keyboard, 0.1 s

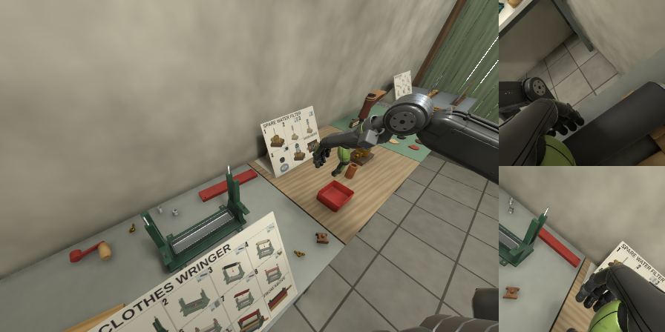R 228 336 399, 0 100 0, -63 0 78, 35, tips 15 22 124, 21 72 125, 4 72 125, -13 73 122, -28 75 109. L -415 636 -165, -11 99 13, -60 -17 78, 75, tips 15 -2 125, 21 -92 125, 4 -92 126, -13 -93 121, -27 -92 108. Base. Head -14 40. Camera 671, 0 64 77, 100 0 0

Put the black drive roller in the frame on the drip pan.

L> x8 thumb 0 -2 0 index 0 2 0 middle 0 3 0 ring 0 3 0 little 0 3 1
